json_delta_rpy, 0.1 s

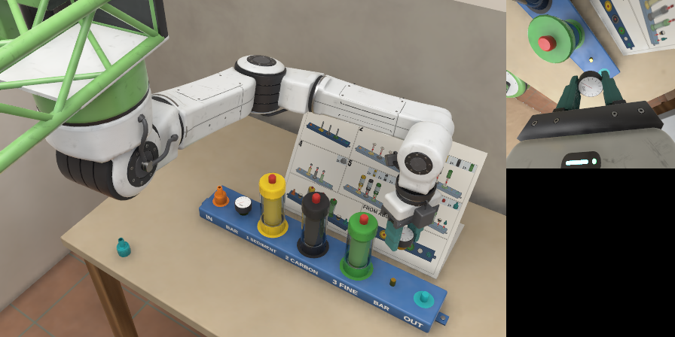R 654 -373 186, 0 1 -100, 80 -60 0, 40. Base. Camera -73 -448 1002, 65 36 -68, 46 -89 -3

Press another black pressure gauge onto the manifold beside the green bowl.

{"arm": {"position": {"x": -0.1, "y": -0.5, "z": -21.2}, "grip": 0.32}}
